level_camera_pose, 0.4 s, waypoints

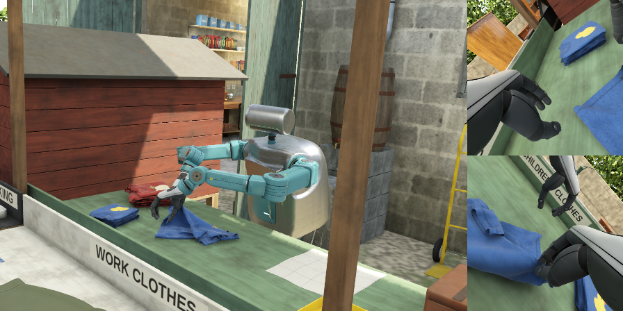R -187 626 1904, -2 100 -4, -51 -5 -86, 0, tips 15 43 122, 19 57 125, 4 54 124. L -227 617 1726, -14 99 1, 99 14 -8, 34, tips 15 -22 124, 21 -71 126, 4 -71 125. Base. Camera 718, 1 20 98, 100 -6 0
R453656726498600496449495414000t500500500i500500500m500500500 L443654681486599501599514492034t500500500i500500500m500500500 B500500500

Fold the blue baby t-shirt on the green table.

Rt503521490i500482492m500495498 L441657685493600500600507497034m500499500
